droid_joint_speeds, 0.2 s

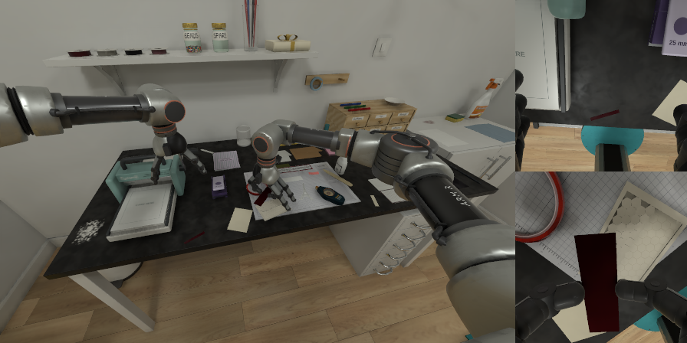R joints 87 28 -93 74 -91 85 -1, 618 -151 64, 0 0 -100, -68 -73 0, 24, tips 0 -22 129, 23 102 129, 0 19 130, -23 102 130. L joints 112 18 -114 83 114 -78 147, 666 129 179, 0 0 -100, 0 -100 0, 126, tips 0 76 145, 23 -74 147, 0 -74 147, -23 -74 147. Torso joints 568. Camera 134 -18 571, 77 -17 -62, -21 -98 0

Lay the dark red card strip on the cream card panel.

[-0.01, -0.16, 0.00, 0.10, -0.01, 0.01, -0.45, 0.83, 0.000, 0.000, 0.000, 0.000, 0.000, 0.000, 0.000, 0.000, 0.000, 0.000, 0.000, 0.000, 0.00, 0.00, 0.00, 0.00, 0.00, 0.00, 0.00, 0.00, 0.000, 0.000, 0.000, 0.000, 0.000, 0.000, 0.000, 0.000, 0.000, 0.000, 0.000, 0.000, 0.000]
